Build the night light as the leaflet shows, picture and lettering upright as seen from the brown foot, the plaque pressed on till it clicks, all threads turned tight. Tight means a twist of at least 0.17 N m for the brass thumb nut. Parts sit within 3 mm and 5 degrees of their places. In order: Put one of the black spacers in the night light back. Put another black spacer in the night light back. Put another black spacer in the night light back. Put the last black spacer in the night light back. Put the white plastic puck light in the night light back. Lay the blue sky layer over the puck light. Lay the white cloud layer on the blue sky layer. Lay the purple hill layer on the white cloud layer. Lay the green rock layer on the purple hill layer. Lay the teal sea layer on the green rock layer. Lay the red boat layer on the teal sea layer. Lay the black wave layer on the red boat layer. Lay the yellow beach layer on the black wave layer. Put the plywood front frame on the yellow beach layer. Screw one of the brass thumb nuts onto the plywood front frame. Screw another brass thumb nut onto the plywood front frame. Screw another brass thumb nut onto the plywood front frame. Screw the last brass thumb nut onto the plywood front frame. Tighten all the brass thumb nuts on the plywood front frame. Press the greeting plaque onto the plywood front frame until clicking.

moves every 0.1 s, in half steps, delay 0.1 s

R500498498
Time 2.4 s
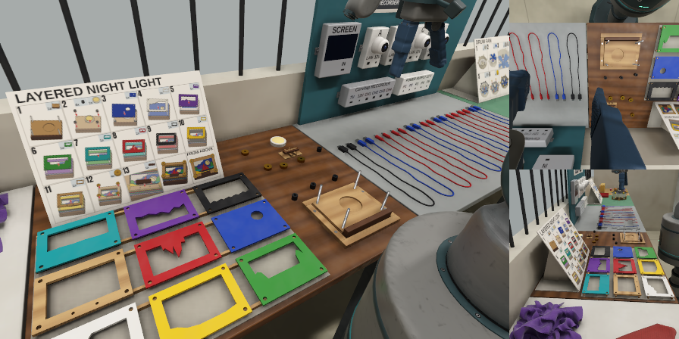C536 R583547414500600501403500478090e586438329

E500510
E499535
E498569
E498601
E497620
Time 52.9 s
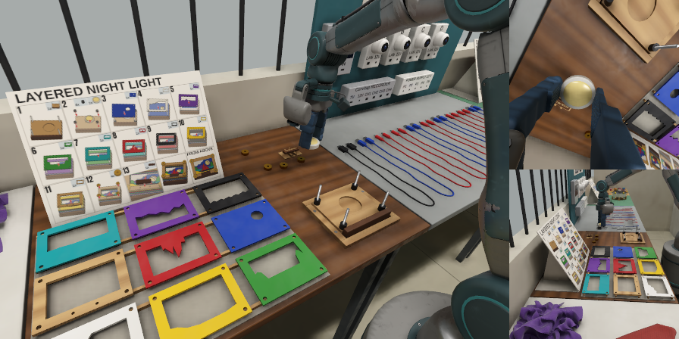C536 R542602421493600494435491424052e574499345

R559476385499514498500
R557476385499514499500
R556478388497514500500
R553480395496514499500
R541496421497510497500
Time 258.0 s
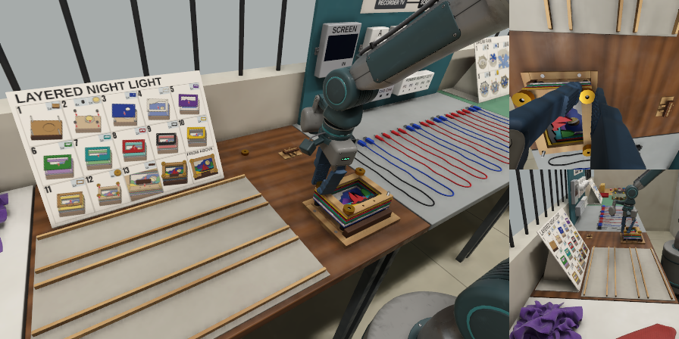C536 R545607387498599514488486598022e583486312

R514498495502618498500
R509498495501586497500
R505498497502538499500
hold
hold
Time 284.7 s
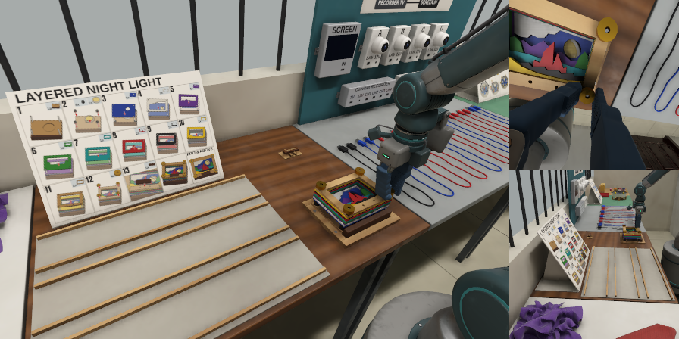C536 R588607382512599506587486548022e591484304

R498498499500498500511
hold
hold
hold
R497500498501496498500
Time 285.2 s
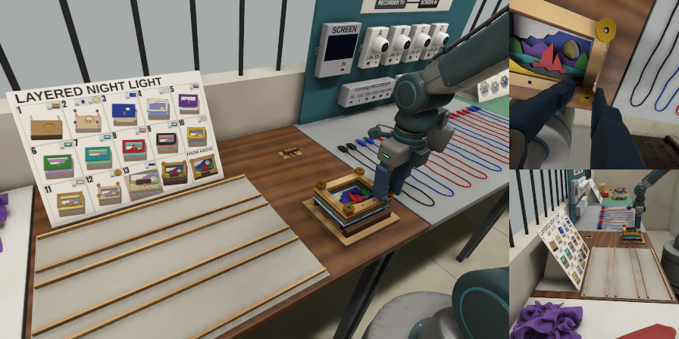C536 R588607382512599506586486548033e591484304

R496498503500460500500
R495496509500416500500
R491496509500390500500
R489498506501386501500
R486498504501388502500
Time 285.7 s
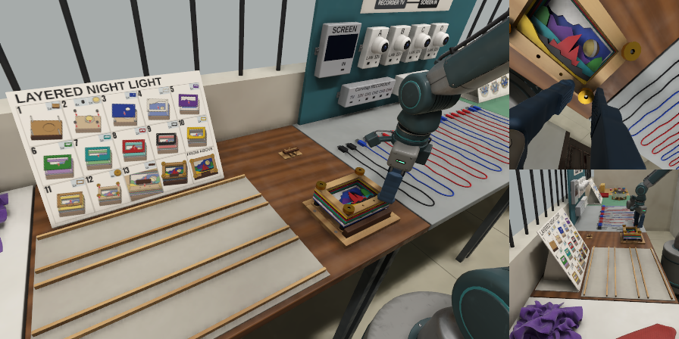C536 R587607384507599512544486589033e591484302

R485498501501388502500
R486498498500388502500
R484498493500388502500
R486498490499388502500
R487498489499386502500
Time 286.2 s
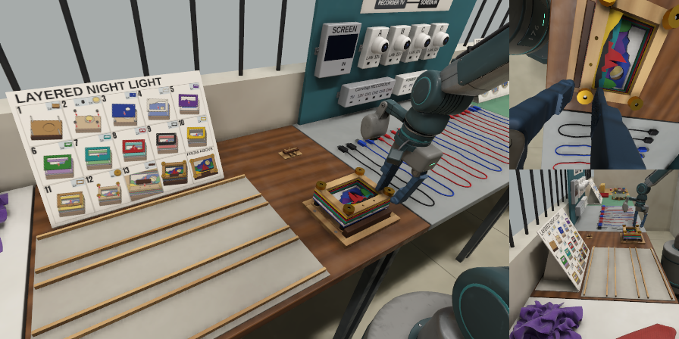C536 R583607384493599512447486584033e592484301

R490496487499384502500
R493496482501382502500
R496498479501378502500
R501498481501378502500
R503498484498378500500
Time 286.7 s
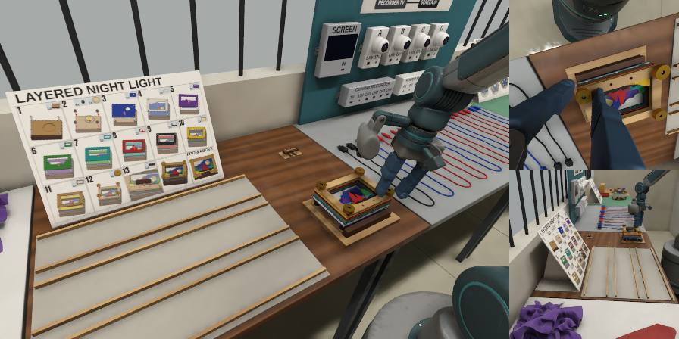C536 R581607380486599500401486493033e592484305

R507498483498378500500
R511498485500378500500
R514498488499378502500
R515498490498378501500
R518498495500378500500
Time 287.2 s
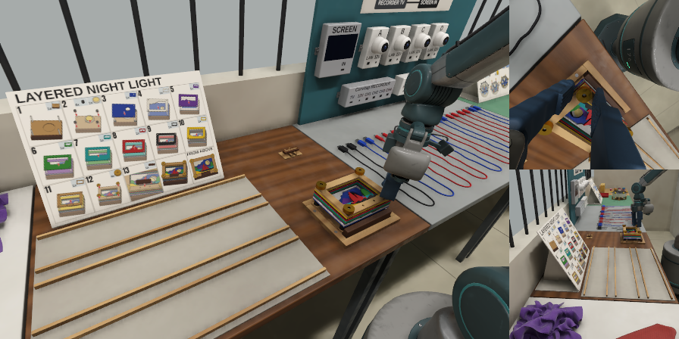C536 R584607377494599487464486408033e592485310

R518498499500378500500
R516498501500378500500
R515498505500378500500
R514498508500378500500
R510498513500378500500
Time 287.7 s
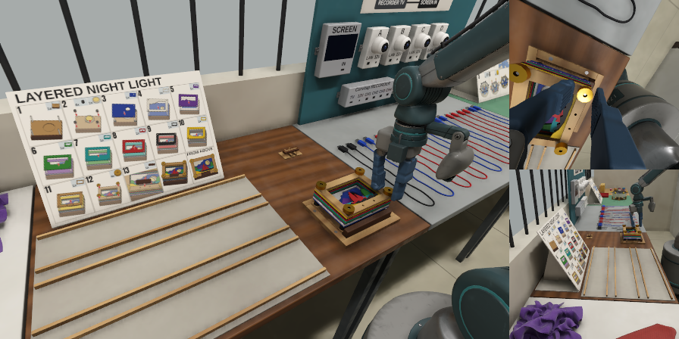C536 R588607378509599489568486428033e591485310

R505500515500378500500
R498500513500386500467
R498498507500428500500
R498498502
hold
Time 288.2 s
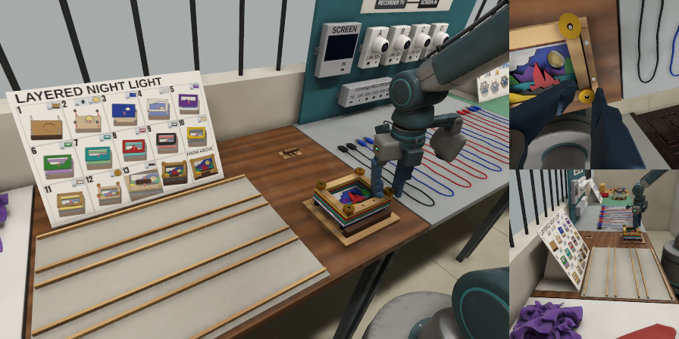C536 R589607381515599500599485506023e591485307

hold
hold
R500498498502508500500
R498498492502550500500
R497498488502596500500
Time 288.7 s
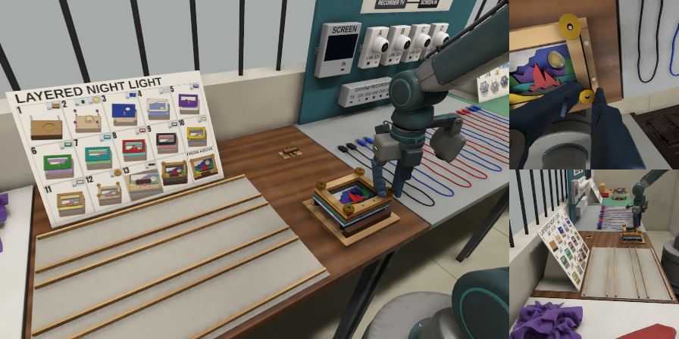C536 R589607381515599500599485500022e591485307

R495498486500618500500
R492498488500622500500
R489498488500622500500
R488498489500622500500
R486498492500622500500
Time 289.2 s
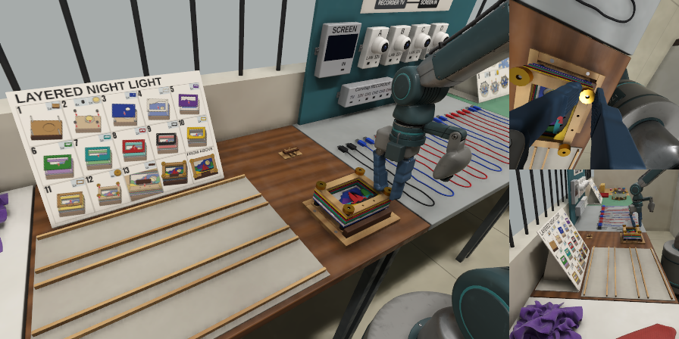C536 R587607378508599488557486419022e591485311

R484498496501622498500
R486498500500622498500
R486498501500622500500
R487498504500622500500
R488498507500622500500
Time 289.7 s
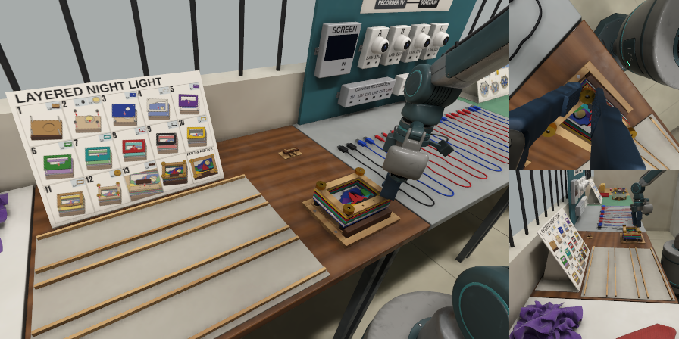C536 R584607378492599489442486420022e592485311

R491498508500622500500
R493500510500622500500
R496500509500622500500
R498500510500620498500
R503500508500618498500
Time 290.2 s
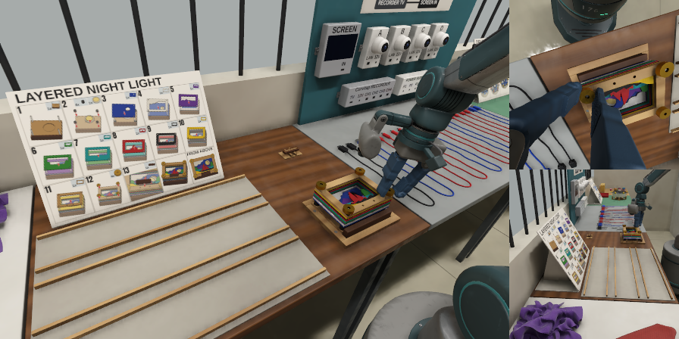C536 R583607381486599503403485518022e592485306

R504500507501618498500
R506500506502616499500
R508500503502612499500
R509500502500610500500
R509500500501610498500
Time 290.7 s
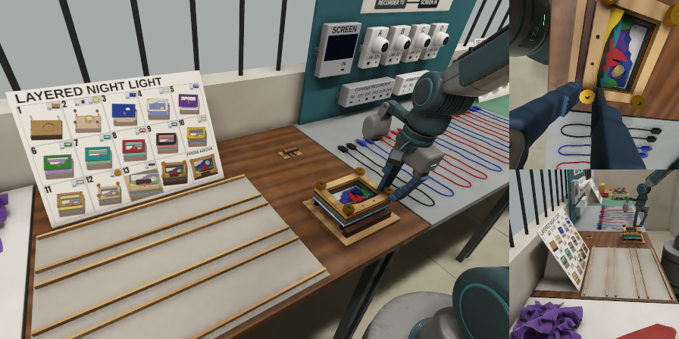C536 R585607384496599513467486593022e592484301

R511500497500612498500
R510500494500612498500
R509500492502612498500
R509498490501616497500
R506498491502602499500
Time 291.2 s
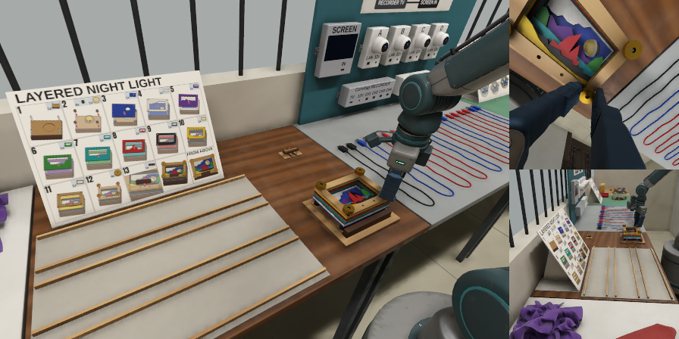C536 R588607383509599511563486576022e591484302

R503498494501558499500
hold
hold
R498498499501500498511
hold
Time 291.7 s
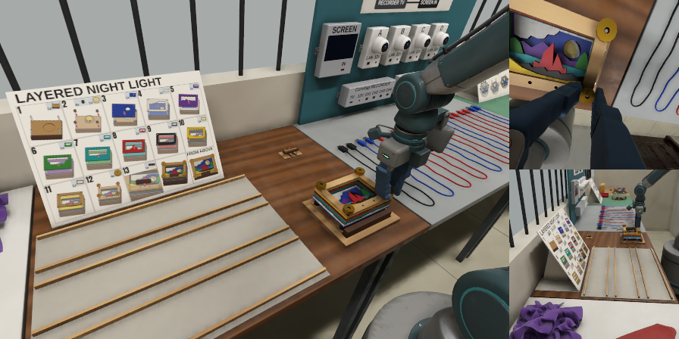C536 R588607382512599506587486548022e591484304

hold
hold
R499500497500494500500
R498500504500458500500
R495500509500414500500
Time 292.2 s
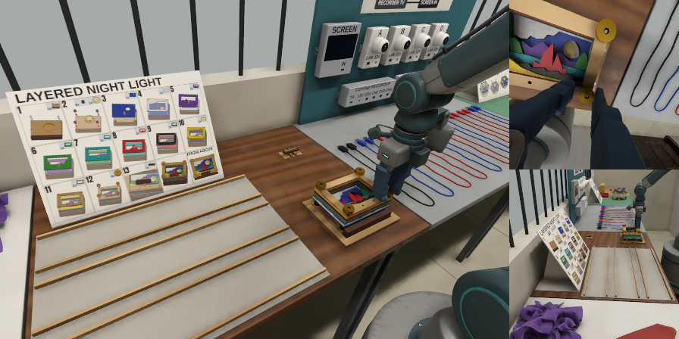C536 R588607382512599507585486551033e591484304

R493500507500390500500
R490498504500386500500
R488498503500384500500
R485500501500386500500
R486500498500388502500
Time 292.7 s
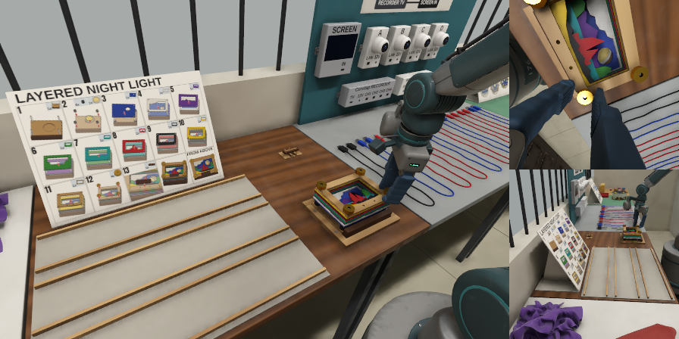C536 R585607385501599514505486599033e592484302

R484498493500388502500
R486496490501388502500
R487496489501386503500
R491498485499384502500
R494498484498380501500
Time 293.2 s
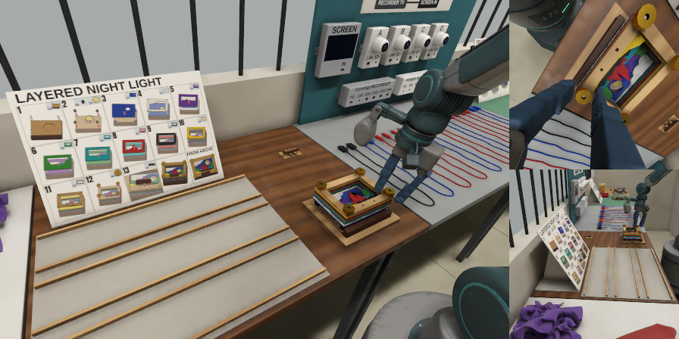C536 R582607383488599508418486555033e592484302

R497498481501378502500
R499498482501378502500
R503498482500378500500
R507498483500378500500
R511498485499378502500
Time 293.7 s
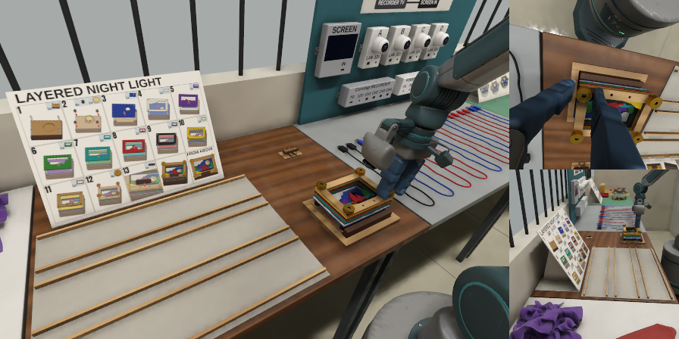C536 R582607379488599494414486451033e592485307

R514498488499378502500
R516498491499378498500
R518498495499378498500
R516498498500378500500
R516498501500378502500
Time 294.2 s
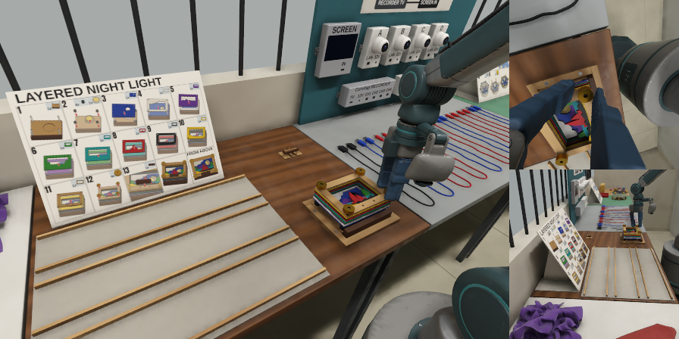C536 R586607377501599486507486401033e591485311

R515498505500378500500
R513500510500378500500
R511500513500378500500
R505500512500378500500
R498500510500386500467
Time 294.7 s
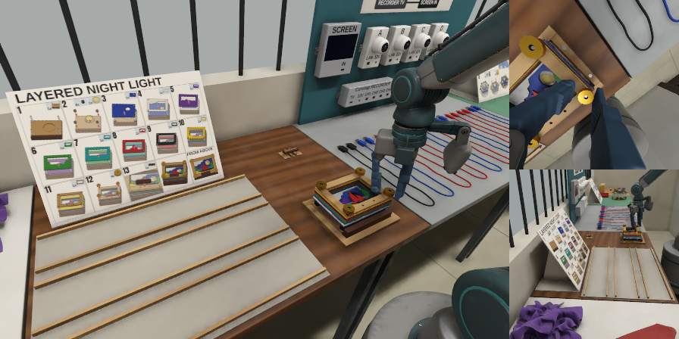C536 R589607379513599494592486464032e591485309

R495500505500428500500
R496500500500472500500
R498500498
hold
hold
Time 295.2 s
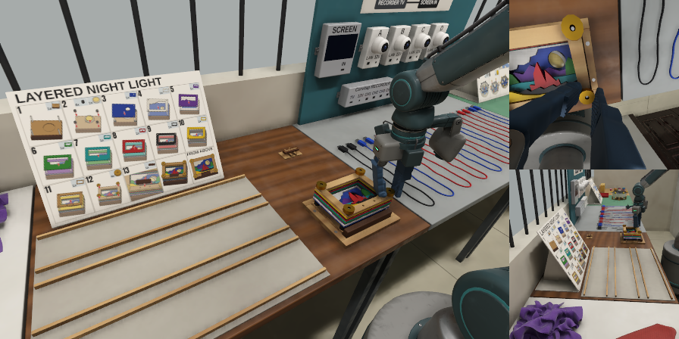C536 R589607381514599501599486507022e591485307

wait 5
R499500492500546500500
R497500486500592500500
R495500484500610500500
R492500485500612498500
R490500487499612498500
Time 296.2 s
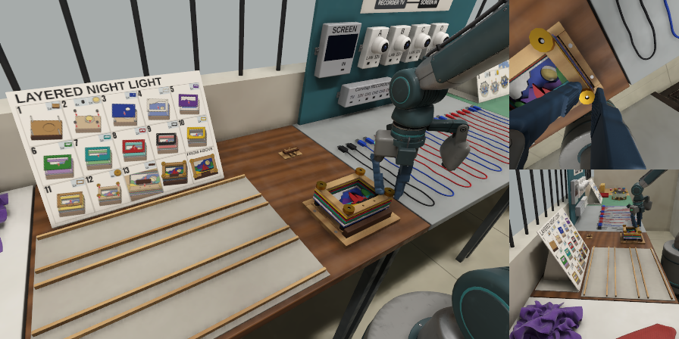C536 R589607379513599494589486457022e590485309

R487500490500612500500
R485500492500612500500
R485500494500612500500
R484500497500612500500
R484500498500612500500
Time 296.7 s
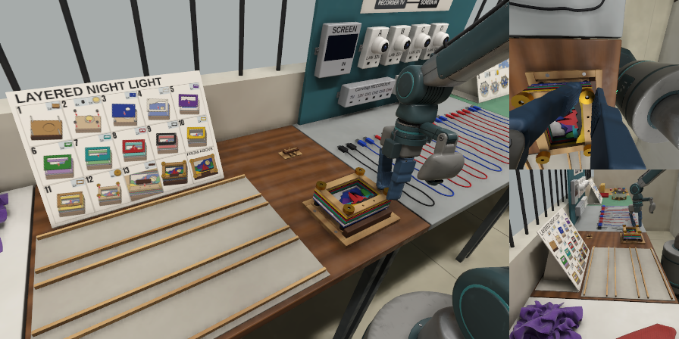C536 R586607378501599486512486402022e591485312

R484500501500612498500
R485500505500612500500
R488500507500612500500
R488500507500612500500
R490500510500612500500
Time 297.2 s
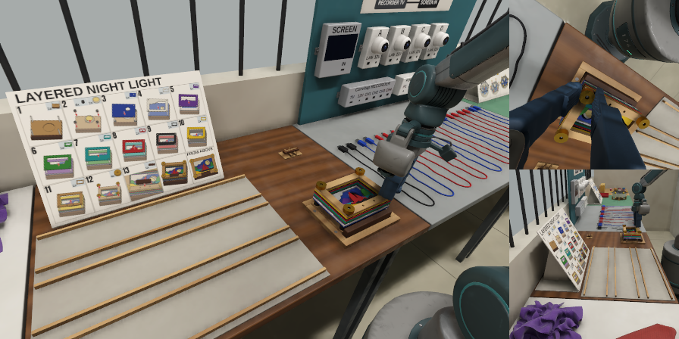C536 R583607379489599491423486438022e592485309

R493500510500612500500
R497500512502612501500
R499500512502610500500
R501500510502598500500
R502500508500584500500
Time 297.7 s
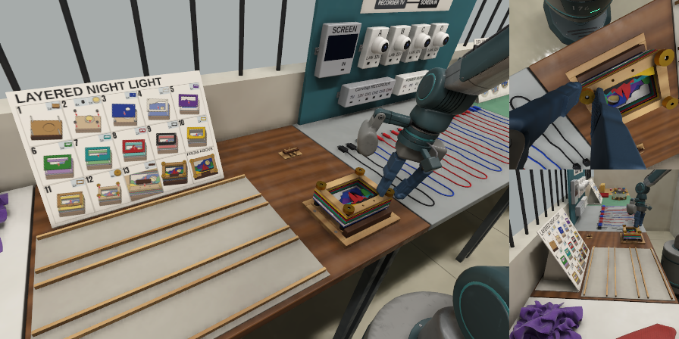C536 R583607381487599505406486531022e592484304

R503500505500576500500
R503500505502574499500
R504500504501576499500
R505500504500572500500
R503500502502546501500
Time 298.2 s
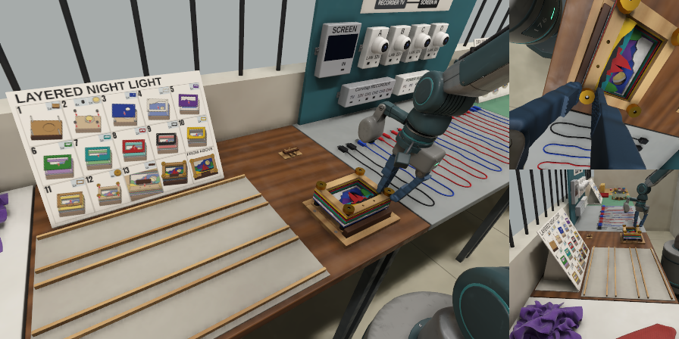C536 R584607383493599512448486584022e592484301

R500500500502520501500
hold
hold
R503500499500532500500
R504500500500556500500
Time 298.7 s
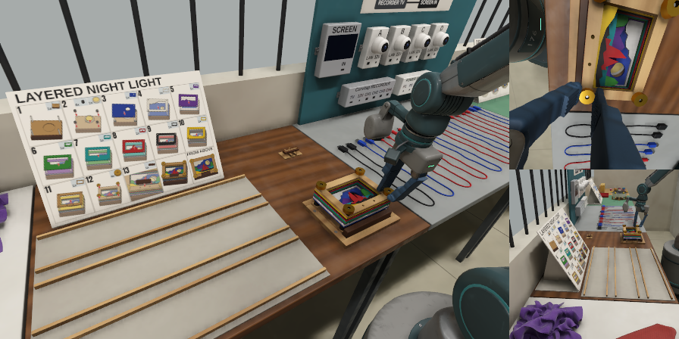C536 R584607384496599513465486593022e592484301

R504500499502546501500
hold
hold
hold
R502500498500534500500
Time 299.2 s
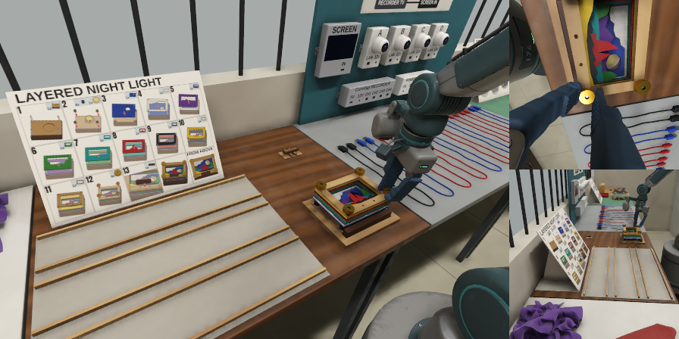C536 R585607384499599514490486598022e592484301

R506500499500562500500
R508500498500574500500
R508500495502576500500
R507500494502576500500
R506500493502572499500
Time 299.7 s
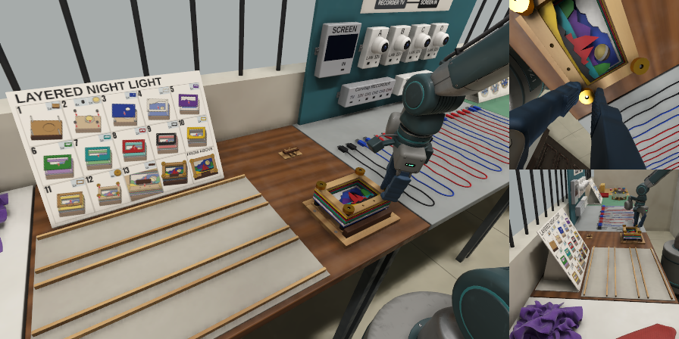C536 R587607384505599513535486593023e592484302

R505500493500546500500
R504500495500520500500
R502500496
hold
R502500496500506500500
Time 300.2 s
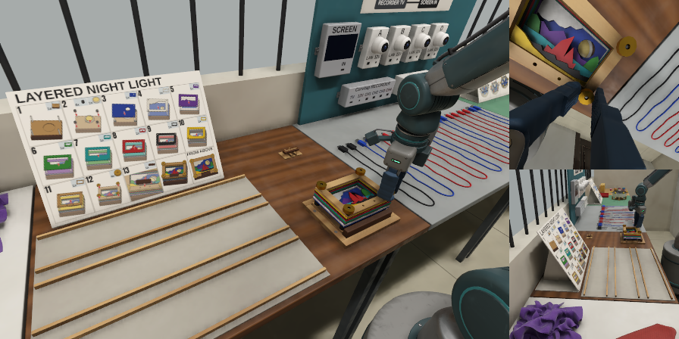C536 R587607383509599511564486576023e591484302

R502500493499530498500
R503500492499552498500
R503500494500542500500
R501500496
R501500496
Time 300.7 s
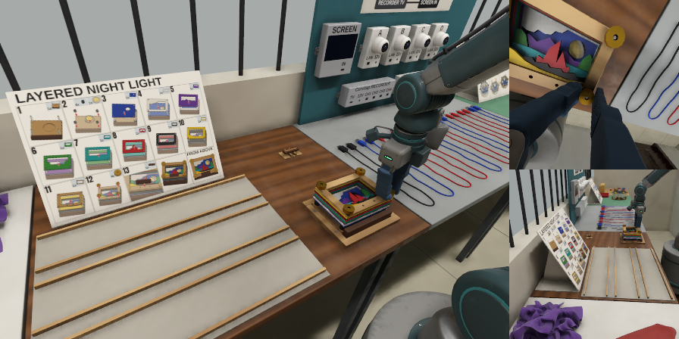C536 R588607383512599508580486558022e591484304

hold
R501500496500502500511
hold
hold
hold
hold
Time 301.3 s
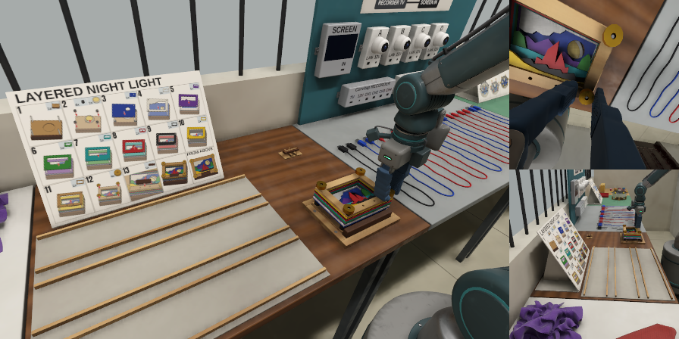C536 R588607383512599508581486557031e591484304

R501498498
R503494499
hold
hold
hold
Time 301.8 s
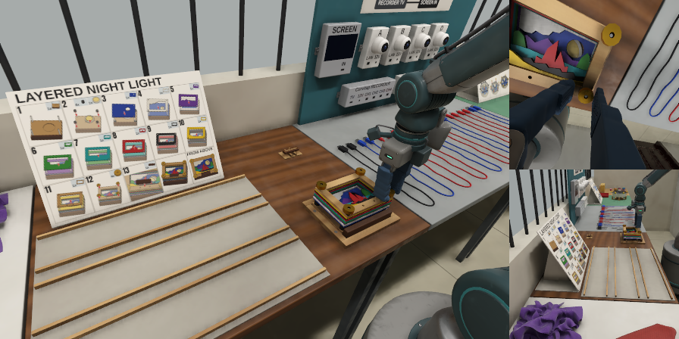C536 R588607383512599508581486556033e591484304

R500474500
R499454502500494500500
R497456505500470500500
R494476508500442500500
R494490511500414500500
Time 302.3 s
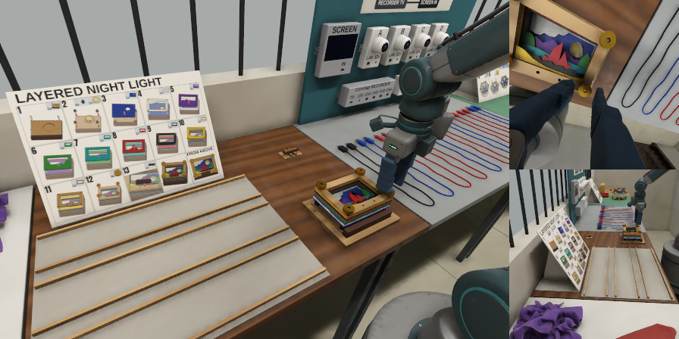C536 R588600383511599509576486563033e592484299

R493494510499396501500
R491496508499388503500
R489498511501386502500
R490500510500386502500
R490502510500386502500
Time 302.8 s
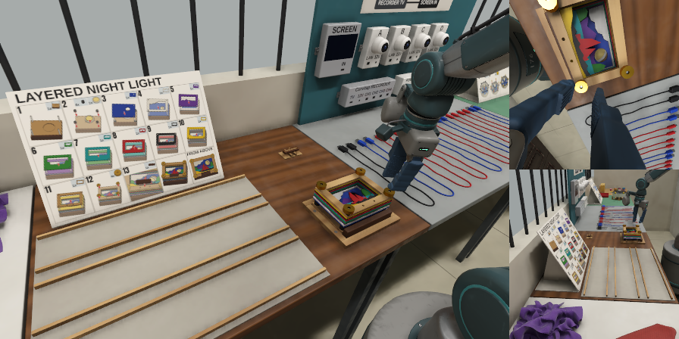C536 R586599386500599514496486599033e592484298

R489502510501384502500
R489500508501384503500
R491500508500386500500
R492500509500386500500
R492502506499386503500
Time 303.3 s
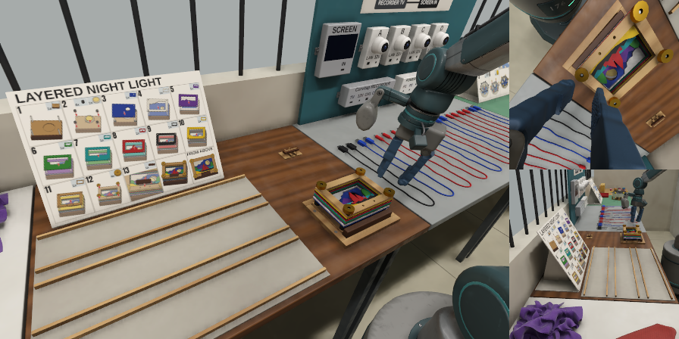C536 R583600389488599507412486546033e592484305

R493500506499386502500
R495500508500386502500
R493500509500386500500
R495502509500386500500
R495500508499386502500
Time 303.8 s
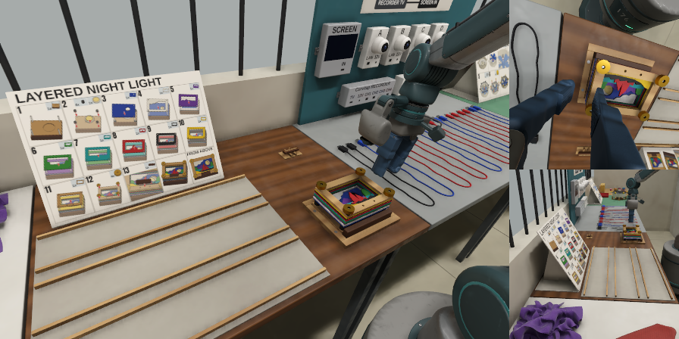C536 R581600392488599493416486447033e592486316

R496500507499386501500
R497500509500386500500
R495502510501386502500
R496502511500388502500
R495502512500388500500
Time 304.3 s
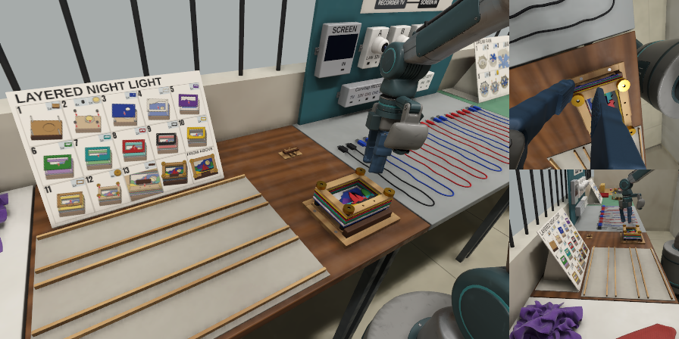C536 R580601395500599485504485401033e589488323

R495500513500386500500
R496500512500388500500
R497500510502392501500
R496502508501404502500
R497504506500422500500
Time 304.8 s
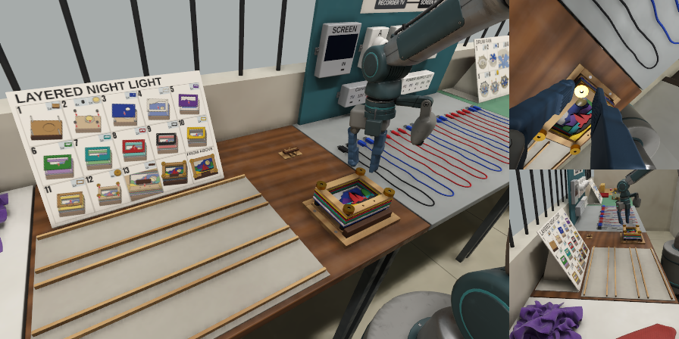C536 R579602398512599492587485453033e587488324

R498510505500448500500
R497516505500472502500
R496520502500488500500
R494520500502496500467
R496512498
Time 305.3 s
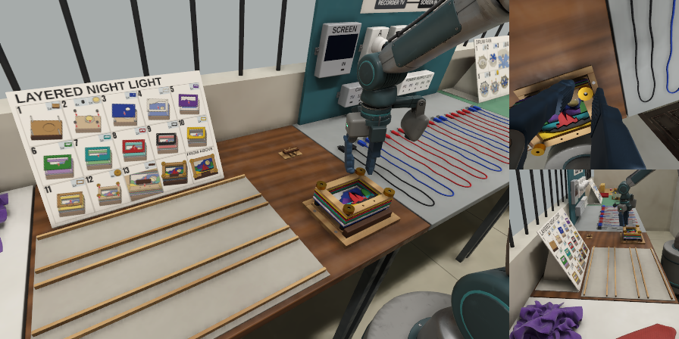C536 R578606400514599498599486494033e586488325

hold
hold
hold
hold
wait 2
R498500492500548500500
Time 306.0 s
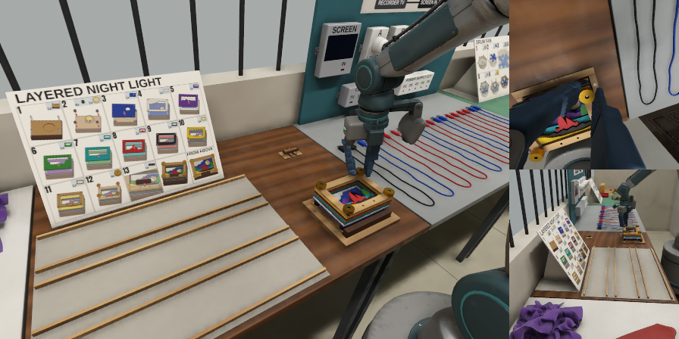C536 R577607400515599499599485494023e585489325

R495500488500594500500
R494500487500616500500
R492500486500616500500
R489500488500616500500
R487500490500618500500
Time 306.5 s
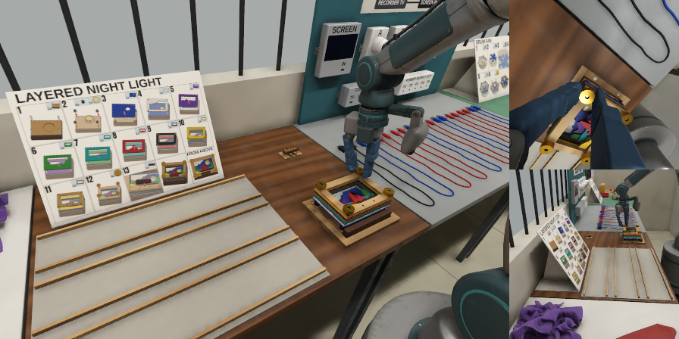C536 R576607398510599490569486429022e586490328

R487500494500618500500
R487500495500616500500
R486500498500616500500
R486500501500618500500
R488500503500618500500
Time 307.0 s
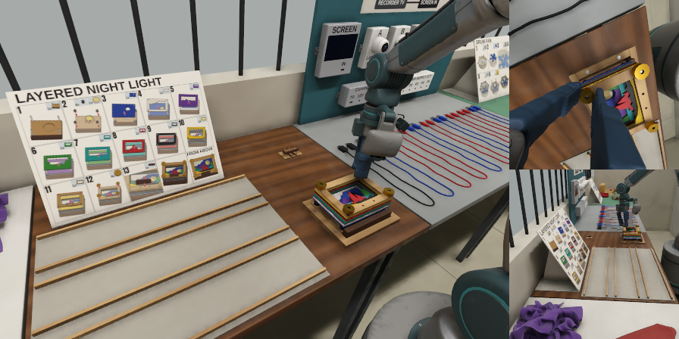C536 R573607398496599487472486405022e587490329

R489500506500616500500
R491500508500616500500
R493500510500616500500
R498500510500616500500
R500500510500618500500
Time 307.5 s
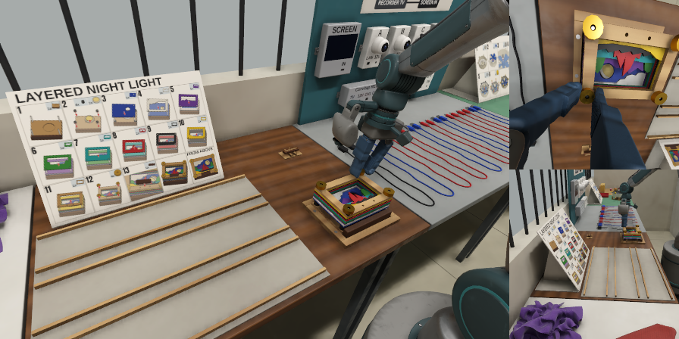C536 R571607400486599497403486478022e589488325

R502500510502618498500
R504500509502614498500
R505500507502598499500
R505500504500584500500
R506500503500576500500
